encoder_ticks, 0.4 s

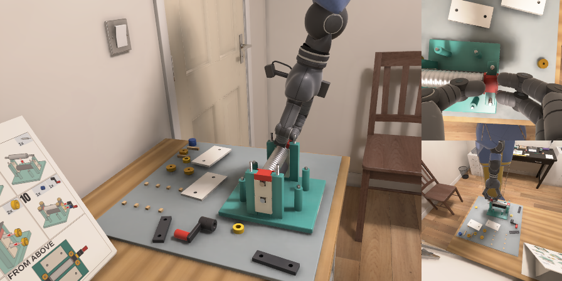R joints 117 22 -126 126 -64 -9 -60, 664 -104 121, 28 -11 -95, -38 -93 0, 16, tips 0 -21 159, 15 17 160, -15 17 161. Torso joints 714. Camera 778 612 429, 7 -92 -38, -100 -4 -8
3381,2295,612,3476,1316,1949,1368,16,0,-21,159,15,17,160,-15,17,161,714

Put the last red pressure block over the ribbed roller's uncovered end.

3382,2328,630,3444,1330,2044,1307,1,0,-15,156,15,12,157,-15,12,157,714
